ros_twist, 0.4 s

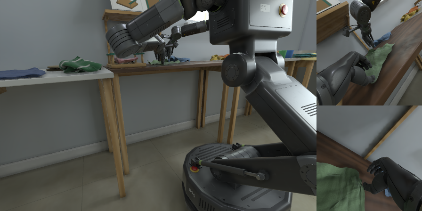R 717 9 837, 27 -5 -96, 95 -16 27, 37, tips 15 21 124, 21 73 125, 4 73 125, -13 74 121, -27 75 109. L 514 156 806, 47 -28 -84, -73 42 -55, 25, tips 15 -27 125, 21 -67 125, 4 -67 125, -13 -67 122, -28 -69 109. Base. Camera -452 625 848, 87 -38 -32, -41 -91 -3

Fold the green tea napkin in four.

right_twist: {linear: {x: -0.024, y: -0.120, z: 0.074}, angular: {x: 0.02, y: 0.14, z: 0.08}}
right_gripper: {position: 0.037}
right_thumb: {thumb_x: 0.000, thumb_y: 0.000, thumb_z: 0.000}
right_index: {index_x: 0.000, index_y: 0.000, index_z: 0.000}
right_middle: {middle_x: 0.000, middle_y: 0.000, middle_z: 0.000}
right_ring: {ring_x: 0.000, ring_y: 0.000, ring_z: 0.000}
right_little: {little_x: 0.000, little_y: 0.000, little_z: 0.000}
left_twist: {linear: {x: 0.000, y: 0.000, z: 0.000}, angular: {x: 0.00, y: 0.00, z: 0.00}}
left_gripper: {position: 0.032}
left_thumb: {thumb_x: 0.000, thumb_y: 0.000, thumb_z: 0.000}
left_index: {index_x: 0.000, index_y: 0.000, index_z: 0.000}
left_middle: {middle_x: 0.000, middle_y: 0.000, middle_z: 0.000}
left_ring: {ring_x: 0.000, ring_y: 0.000, ring_z: 0.000}
left_little: {little_x: 0.000, little_y: 0.000, little_z: 0.000}
cmd_vel: {linear: {x: 0.000, y: 0.000}, angular: {z: 0.000}}
